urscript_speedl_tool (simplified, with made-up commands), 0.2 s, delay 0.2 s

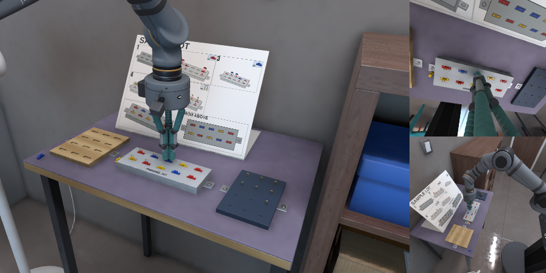R -73 401 663, 0 100 0, 82 -1 57, 2. Base. Camera 441, 2 46 89, 100 -4 0

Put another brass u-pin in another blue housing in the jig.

speedl(in_tool([0.000, 0.000, -0.024, 0.00, 0.00, 0.00]), a=5)
rq_move(255)
set_base([0.000, 0.000, 0.00])
